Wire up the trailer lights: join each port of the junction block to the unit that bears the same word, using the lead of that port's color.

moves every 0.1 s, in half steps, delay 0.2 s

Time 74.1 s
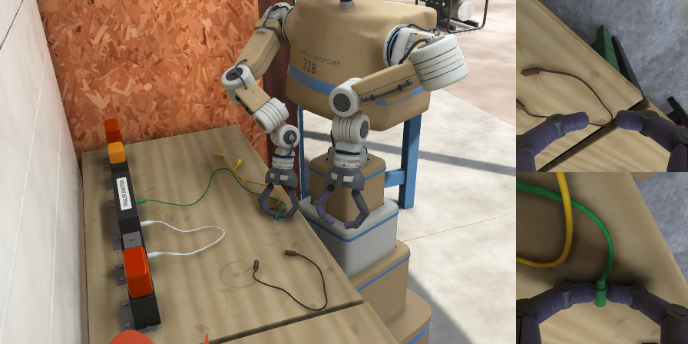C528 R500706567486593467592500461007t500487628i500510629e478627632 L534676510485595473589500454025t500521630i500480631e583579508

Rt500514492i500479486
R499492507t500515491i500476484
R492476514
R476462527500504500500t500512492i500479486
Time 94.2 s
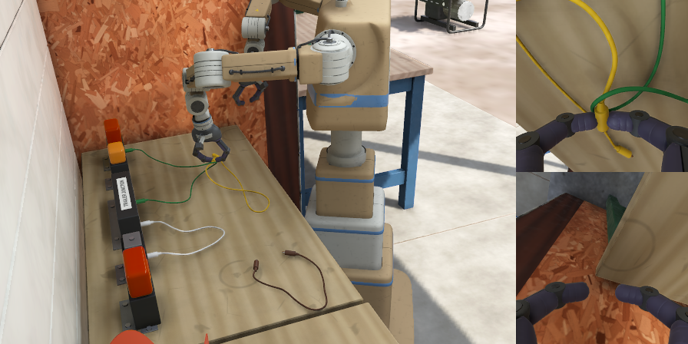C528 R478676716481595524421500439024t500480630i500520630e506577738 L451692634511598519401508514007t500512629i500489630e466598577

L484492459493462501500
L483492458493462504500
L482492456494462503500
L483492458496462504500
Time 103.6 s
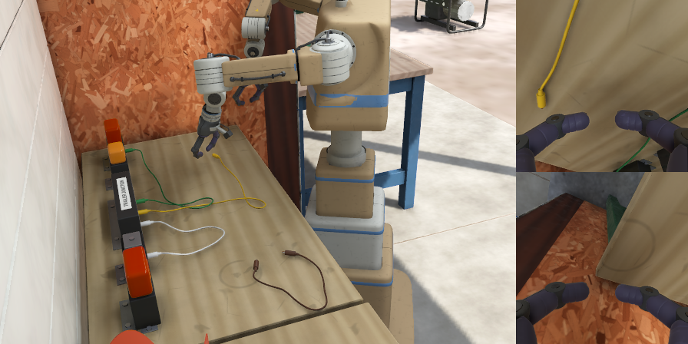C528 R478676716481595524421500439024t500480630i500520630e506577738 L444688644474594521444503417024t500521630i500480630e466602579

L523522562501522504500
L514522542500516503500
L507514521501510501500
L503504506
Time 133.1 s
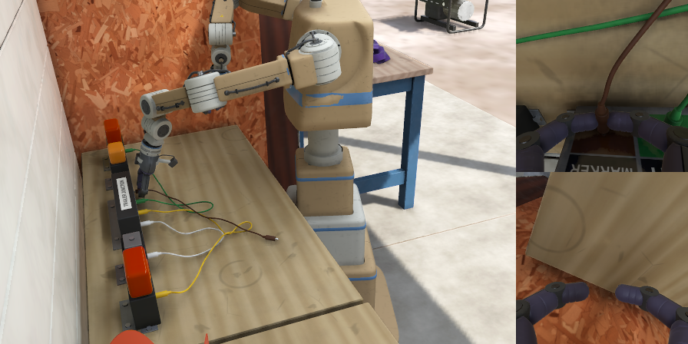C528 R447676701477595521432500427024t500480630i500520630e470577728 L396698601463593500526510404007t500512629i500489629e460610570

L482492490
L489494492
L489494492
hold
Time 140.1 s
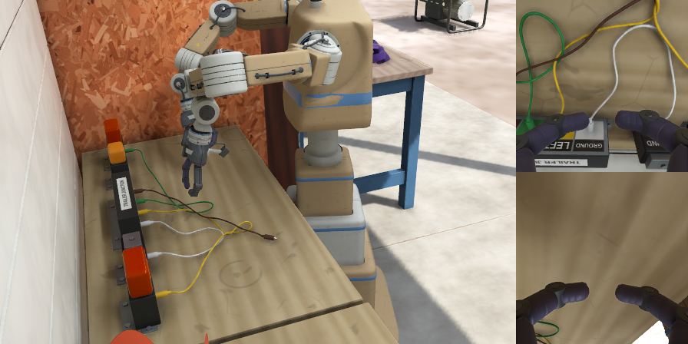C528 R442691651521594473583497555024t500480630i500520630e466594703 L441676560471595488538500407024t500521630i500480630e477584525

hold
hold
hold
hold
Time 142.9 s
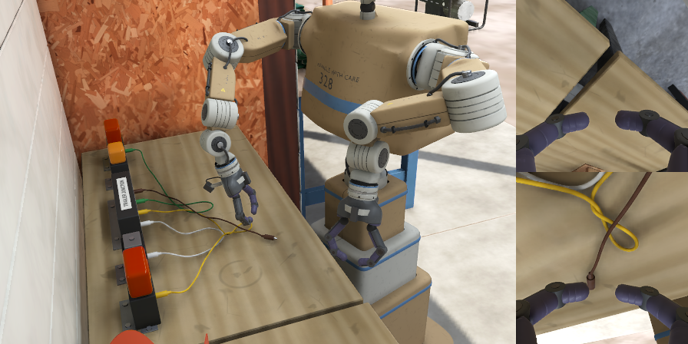C528 R485692546534594492524500597024t500480630i500520630e470596604 L539676474484595473587501450024t500521630i500480630e586584469

hold
hold
hold
hold
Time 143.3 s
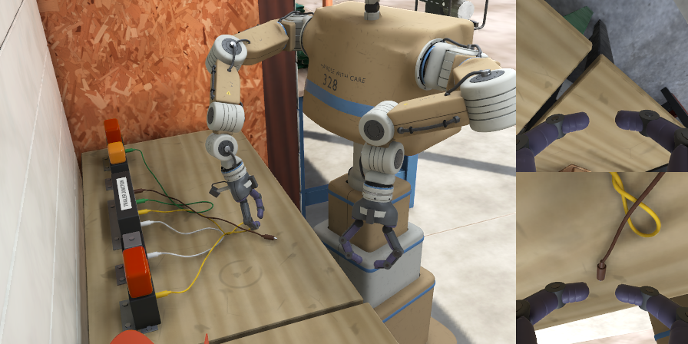C528 R488692543535594493521500598024t500480630i500520630e472596598 L544676472485595473588500453024t500521630i500480630e594584468

R517514497501502504500
R527534496501504510500
R530548496501504510500
R521546499500502508500e524544484
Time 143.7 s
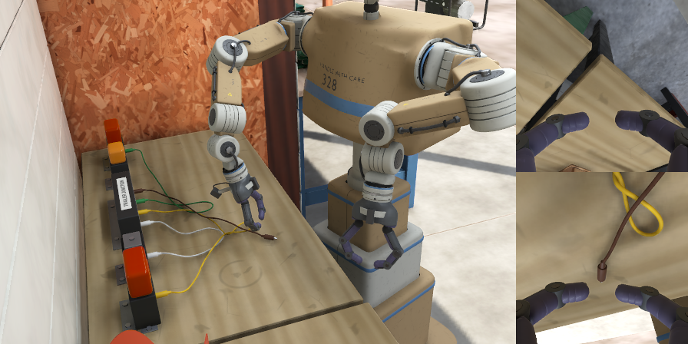C528 R490694542533594493522500598024t500480630i500520630e473597597 L544676472485595473588500453024t500521630i500480630e595584468

R511538500
R506526503
R501512504
hold
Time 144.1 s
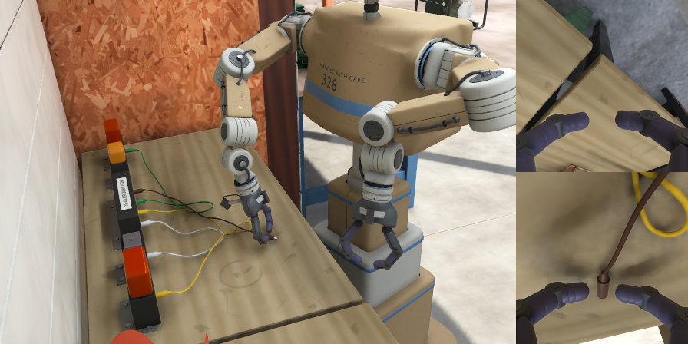C528 R493703541528596493523500597024t500480630i500520630e477604595 L544676472485595473588500453024t500521630i500480630e595584468

hold
R501498504
hold
hold
R500498503
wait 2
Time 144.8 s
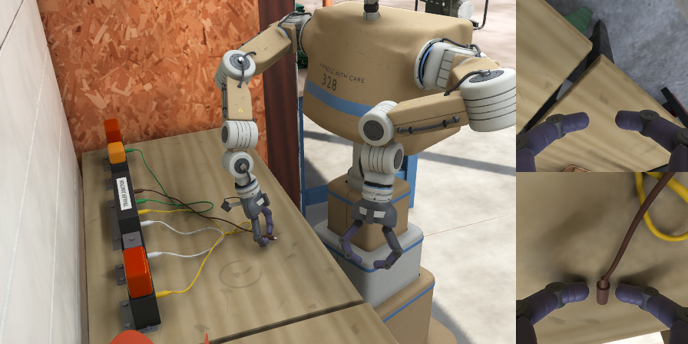C528 R493705541528596493523500597024t500480630i500520630e478606594 L544676472485595473588500453024t500521630i500480630e595584468

hold
Rt500507500i500495501
hold
Ri500495500
Rt500503500i500494500
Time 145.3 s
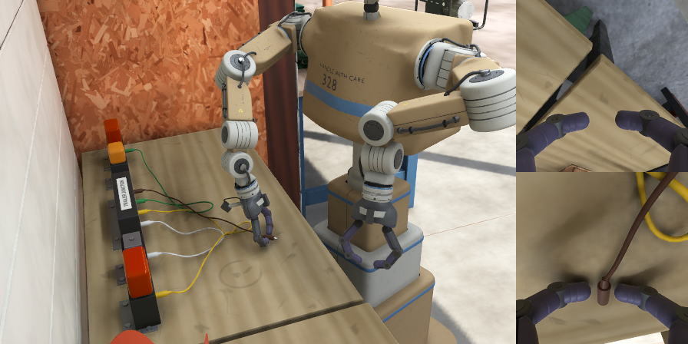C528 R493705541528596493523500597018t500483630i500518631e478606594 L544676472485595473588500453024t500521630i500480630e595584468

Ri500494500
Rt500503500i500495500
Rt500502497i500495496
Rt500508493i500485489
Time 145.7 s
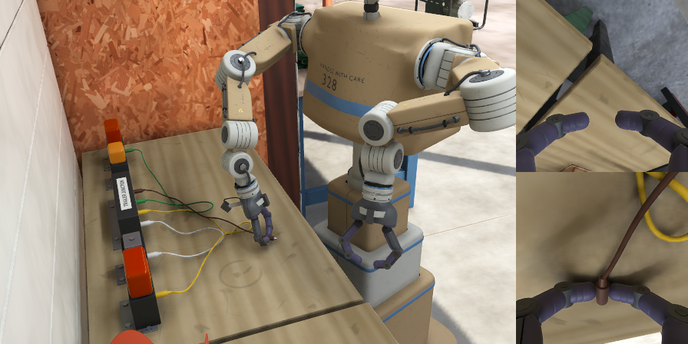C528 R493705541528596493523500597010t500487631i500513632e478606594 L544676472485595473588500453024t500521630i500480630e595584468

Rt500514489i500477482
Rt500515490i500477483
Rt500515490i500476483
hold
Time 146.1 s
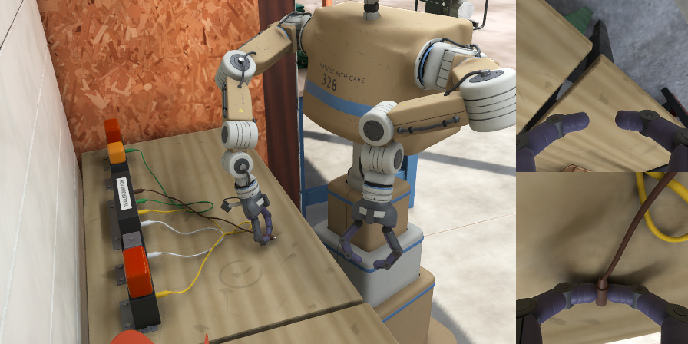C528 R493705541528596493523500597007t500488628i500511629e478606594 L544676472485595473588500453024t500521630i500480630e595584468

hold
R496480513
R486462523501504501500
R473456535506516503500
R466464545507526504500
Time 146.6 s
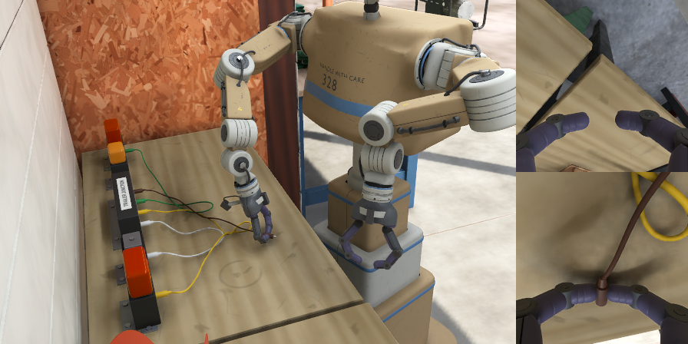C528 R492703542528596493523500597007t500488629i500511630e477605595 L544676472485595473588500453024t500521630i500480630e595584468

R460470551508534506500
R458476554510538507500
R458480554510538507500
R456482555510538507500
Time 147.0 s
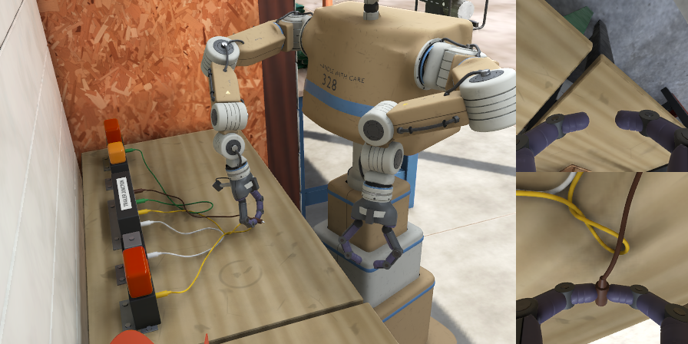C528 R485696550523597492542497591007t500488629i500511630e468598603 L544676472485595473588500453024t500521630i500480630e595584468

R455484557508540506500
R455486557508540506500
R455488557507538507500
R456488555507538507500
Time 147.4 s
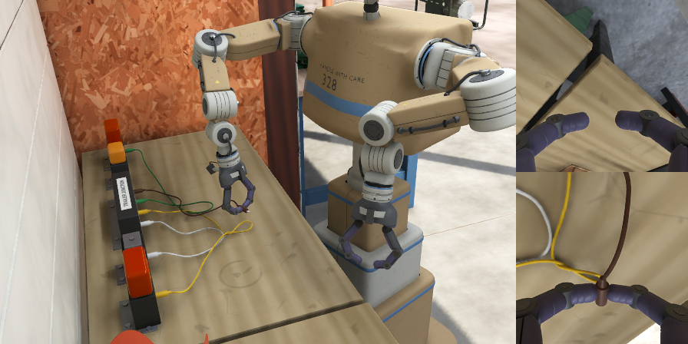C528 R475693561517598493566494575007t500488629i500511630e461595612 L544676472485595473588500453024t500521630i500480630e595584468

R458490554504538507500
R455490554504538507500
R455492557504538507500
R455492557504540507500e486492542
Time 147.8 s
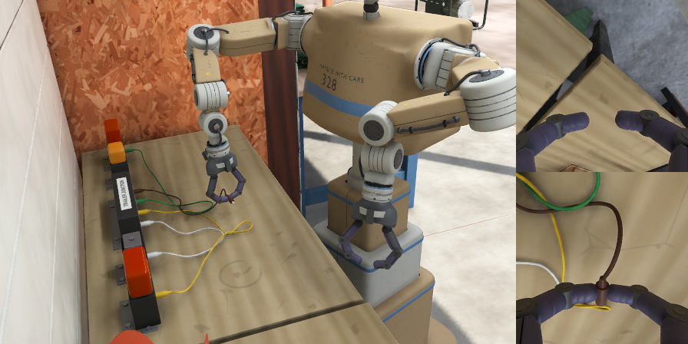C528 R466691572510599493584496554007t500488629i500511630e456593623 L544676472485595473588500453024t500521630i500480630e595584468

R455494554503540508500e489492540
R453494552503538508500
R455494554501538507500
R455494554501540507500
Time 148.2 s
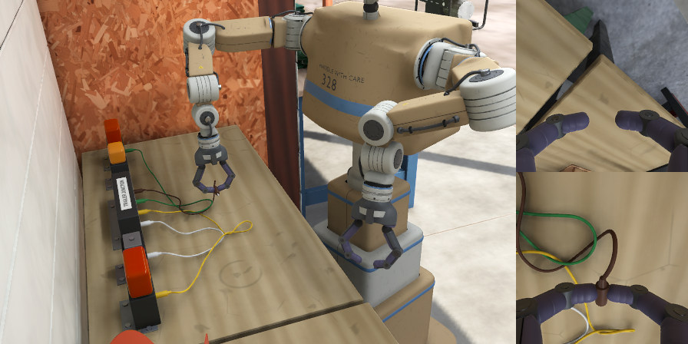C528 R456690583502600494596500529007t500488629i500511630e452592633 L544675472485595473588500453024t500521630i500480630e595584468

R455494554500540508500
R453496552499538507500
R455498554499538507500
R455498554499540507500
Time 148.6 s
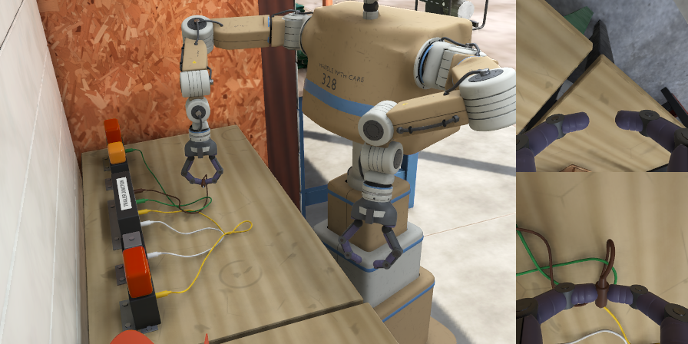C528 R446689594495600494600505501006t500488629i500511630e450592643 L544676472485595473588500453024t500521630i500480630e595584468

R453498552497540508500
R453498552497540508500
R455498551496538510500e503500537
R453498550494538508500e503500537
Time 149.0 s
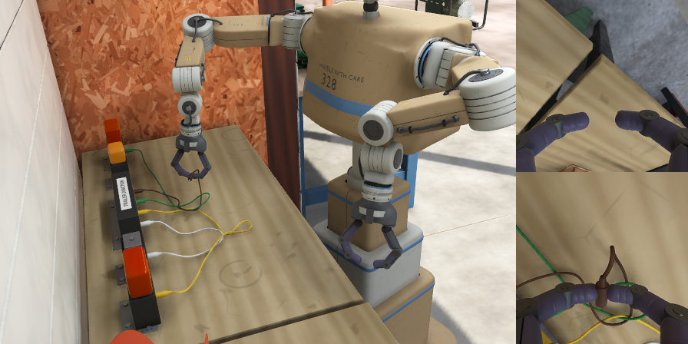C528 R435689604489599494596509473006t500488629i500511630e450593653 L544675473485595473588500453024t500521630i500480630e595584468

R452500551494540508500e503504537
R452500551494538508500e504508530
R451502552493540510500e506508531
R452502551492538508500 L501498501
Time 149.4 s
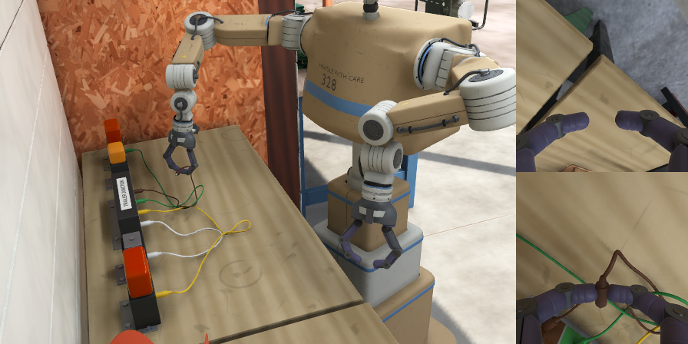C528 R425690614482598495584513447006t500488629i500511630e451593662 L544675473485595473588500453024t500521630i500480630e595584468

R451502550492538508500
R451504547492538508500
R449506548492540508500
R451506547489538508500
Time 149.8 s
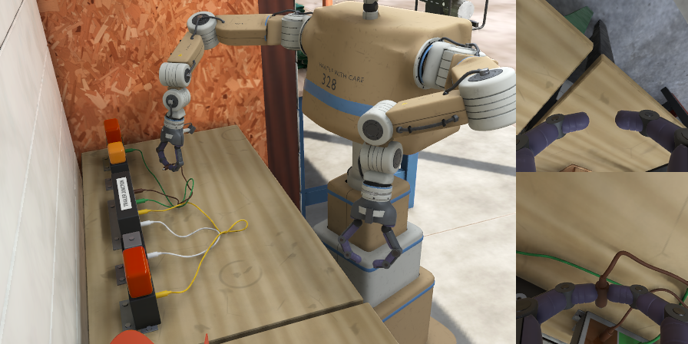C528 R415691624475597495566513426006t500488629i500511630e452595670 L544675473485595473588500453024t500521630i500480630e595584468

R449508545489538508500
R449510540489536508500
R451514535490530507500
R455514528493524507500
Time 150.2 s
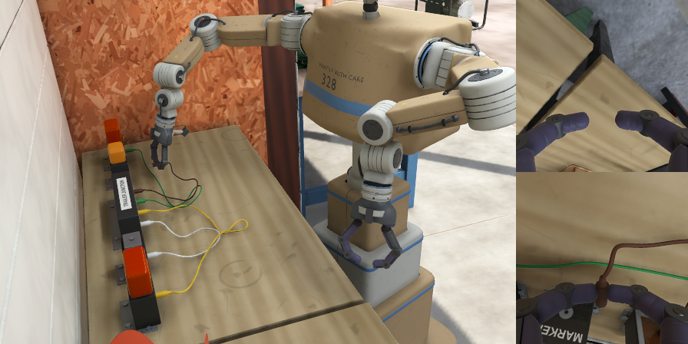C528 R405692633470595495546510412006t500488629i500511630e454597674 L544675473485595473588500453024t500521630i500480630e595584468

R462514516494514506500
R469514509
R483510503
hold
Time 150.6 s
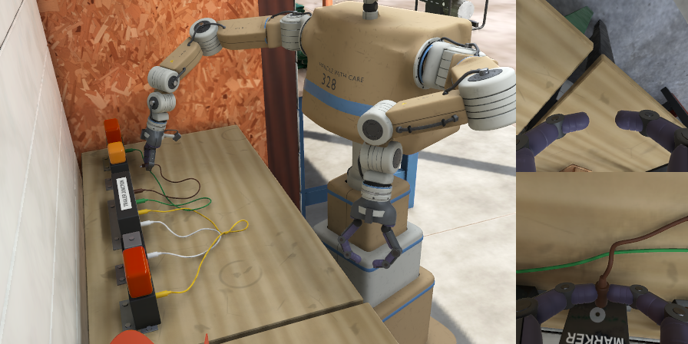C528 R394696638465594496529506405006t500488629i500511630e454601674 L544675473485595473588500453024t500521630i500480630e595584468

hold
R504496501
hold
hold
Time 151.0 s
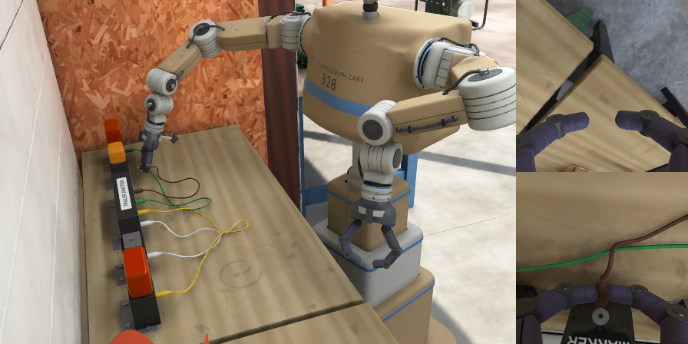C528 R392698639465593496529506405006t500488629i500511630e453602672 L544675473485595473588500453024t500521630i500480630e595584468

R504496499
hold
R503496497
R504496499
hold
Rt500515491i500476482
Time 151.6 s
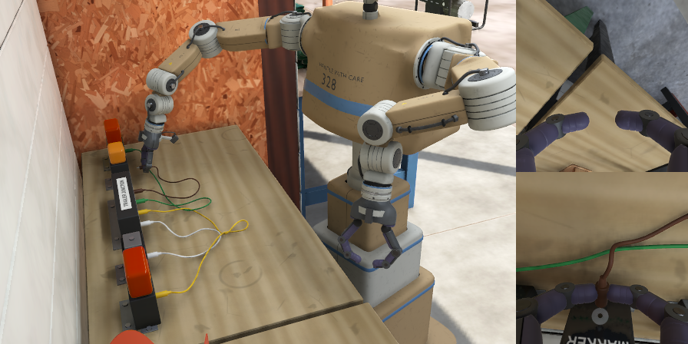C528 R392698638465593496529506405006t500488629i500511630e453602672 L544675473485595473588500453024t500521630i500480630e595584468

hold
R494498500501500496500
R486496497504500490500
R483496494503500489500
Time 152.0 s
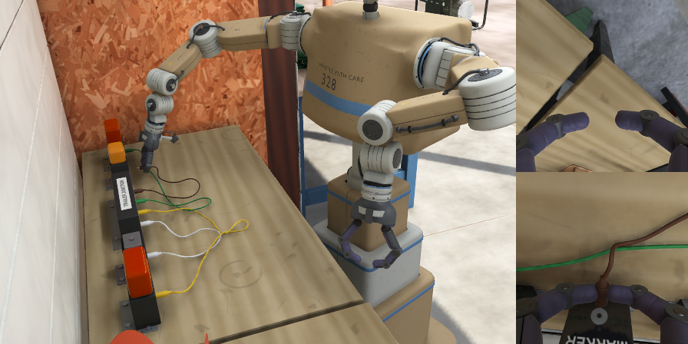C528 R392698638465593496529506405006t500489629i500511630e453602672 L544675473485595473588500453024t500521630i500480630e595584468

R484496493503500492500
R487496496
R490496496501500499500
R494496497
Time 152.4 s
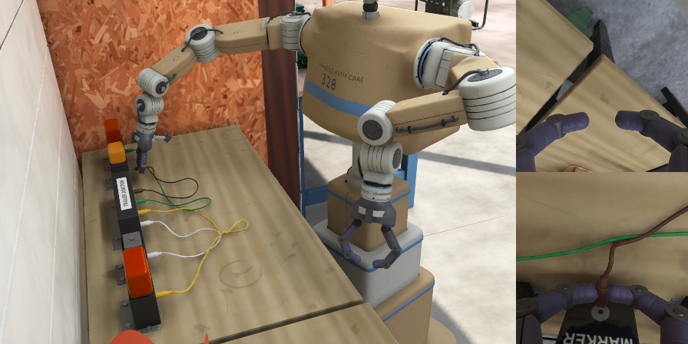C528 R388698637471596497530506405006t500489629i500511630e451603664 L544675473485595473588500453024t500521630i500480630e595584468

R496496499
R496494499
R497494497
R496494496
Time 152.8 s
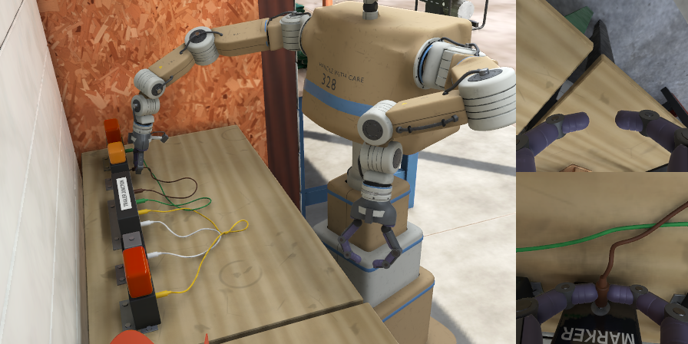C528 R386698637472596498530506405006t500489629i500511630e451604660 L544675473485595473588500453024t500521630i500480630e595584468

R493494496
R492494494
R492494494
R490494493
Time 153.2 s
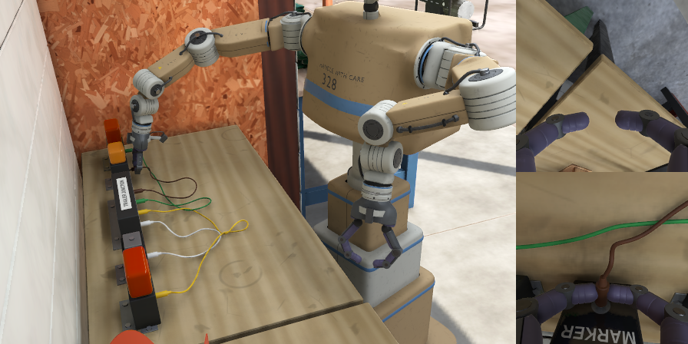C528 R386698637472596498530507405006t500489629i500511630e451604658 L544675473485595473588500453024t500521630i500480630e595584468

R487492493
R487492493
R486494492
R484494493
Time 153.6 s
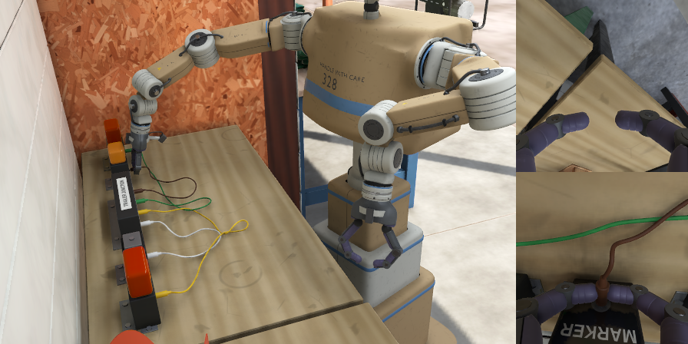C528 R385698636473596499530507405006t500489629i500511630e451605656 L544675473485595473588500453024t500521630i500480630e595584468

hold
hold
R496492496
R500494497
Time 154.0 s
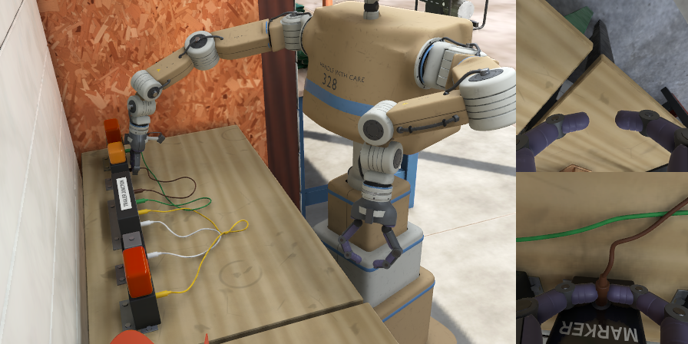C528 R384698636473596498530507405006t500488629i500511630e451606653 L544675473485595473588500453024t500521630i500480630e594584468

R506496500
R508496503
hold
R507496501
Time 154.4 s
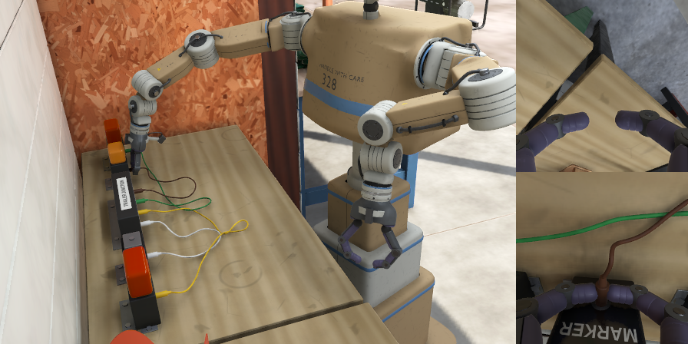C528 R384698636472596498530507405006t500488629i500511630e451605656 L544675473485595473588500453024t500521630i500480630e595584468

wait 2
R506496500t500512493i500481488
R503496500t500504498i500493497
Rt500499500i500501500
R503496500t500497500i500503500
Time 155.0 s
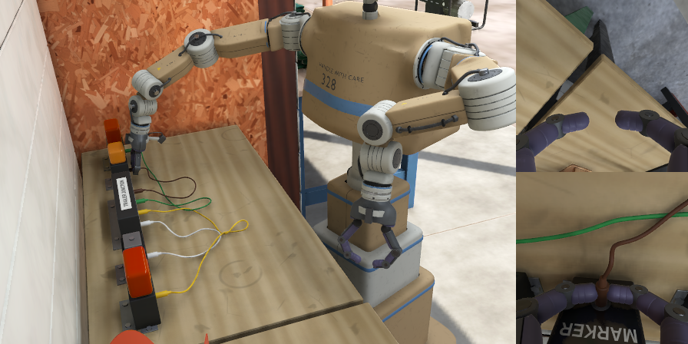C528 R384698636472596498530507405006t500488629i500511630e451605657 L544675473485595473588500453024t500521630i500480630e595584468

Rt500496500i500503500
hold
R507494501t500495500i500505500
R516480504t500485500i500515500
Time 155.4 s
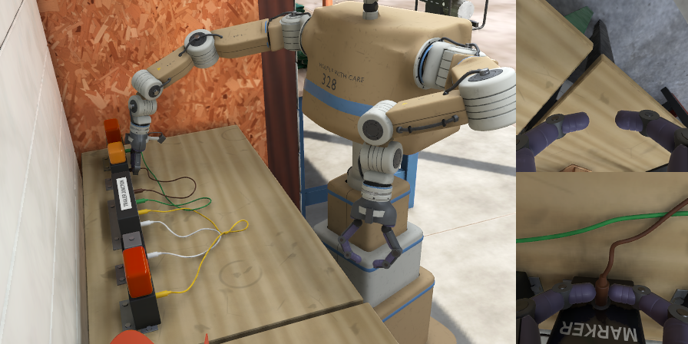C528 R384698636472596498530507405012t500485629i500514630e451605656 L544675473485595473588500453024t500521630i500480630e595584468

R527464507t500486501i500515500
R547446507e503456554
R562434503e511448562
R576430494
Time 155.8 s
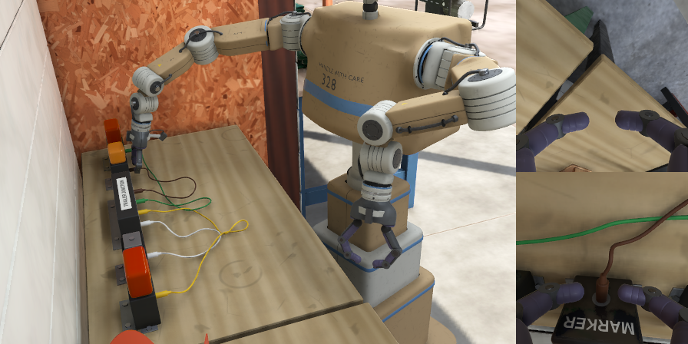C528 R386696636472596498530507405032t500475629i500523630e451602661 L544675473485595473588500453024t500521630i500480630e595584468

R581436482
R579450472
R572462467
R558474470
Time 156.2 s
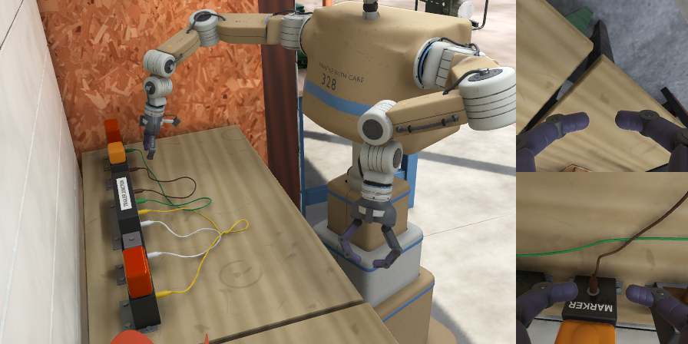C528 R400682635471596498530507405045t500469630i500530630e454593674 L544675473485595473588500453024t500521630i500480630e595584468

R544484476
R527492484
R511496494
hold
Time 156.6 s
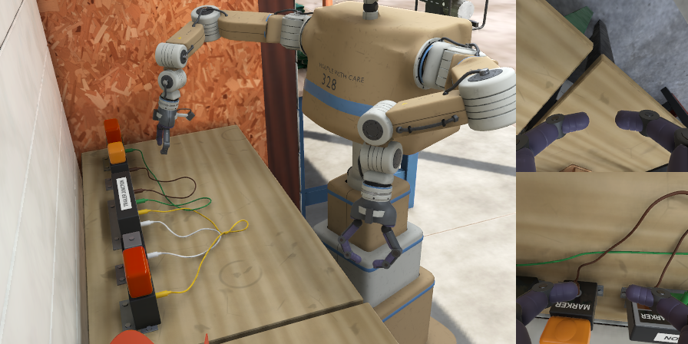C528 R412677629471596498530507405045t500469630i500530630e455591676 L544675473485595473588500453024t500521630i500480630e595584468

hold
hold
hold
hold
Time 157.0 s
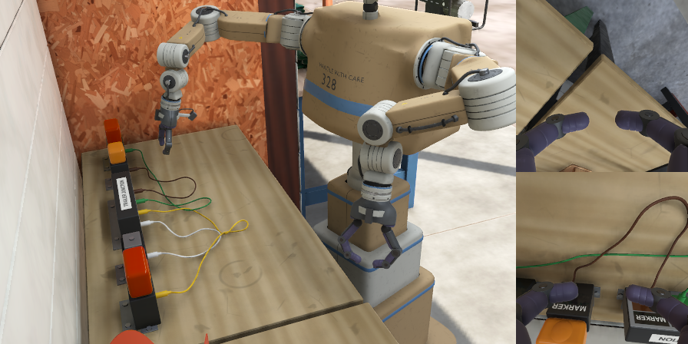C528 R413676629472596498530507405045t500469630i500530630e454591676 L544675473485595473588500453024t500521630i500480630e595584468

hold
hold
hold
hold
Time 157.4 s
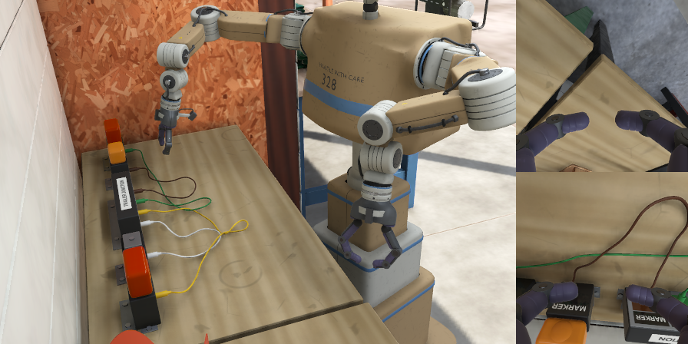C528 R413676629472596498530507405045t500469630i500530630e454591676 L544675473485595473588500453024t500521630i500480630e595584468

hold
hold
hold
hold
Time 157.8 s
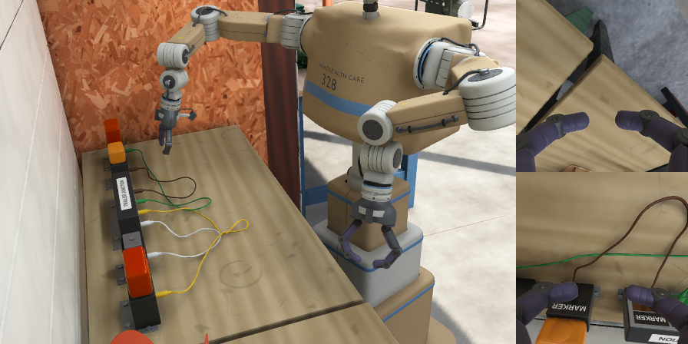C528 R413676629472596498530507405045t500469630i500530630e454591676 L544675473485595473588500453024t500521630i500480630e595584468

done
